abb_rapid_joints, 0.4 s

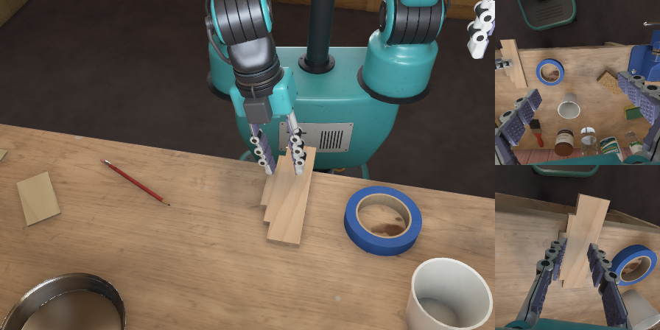R joints -5 -6 114 13 83 16, 419 -87 47, 10 23 -97, 19 95 25, 36. L joints 2 3 71 0 90 -1, 456 189 281, 0 0 -100, 0 100 0, 116. Torso joints 9. Camera 914 -105 602, -66 -5 -75, -5 100 -3
T_ROB_R: MoveAbsJ [-5.1,-5.6,113.9,12.9,83.2,15.8], vmax, fine, tool0;
T_ROB_R: g_MoveTo 36.3;
T_ROB_L: MoveAbsJ [1.5,2.6,70.6,0.0,90.0,-1.5], vmax, fine, tool0;
T_ROB_L: g_MoveTo 116.0;
Set_torso [9.2];

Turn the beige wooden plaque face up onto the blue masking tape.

T_ROB_R: MoveAbsJ [12.6,-16.9,118.4,33.6,83.7,-0.2], vmax, fine, tool0;
T_ROB_R: g_MoveTo 36.9;
T_ROB_L: MoveAbsJ [1.5,2.7,70.6,0.0,90.0,-1.5], vmax, fine, tool0;
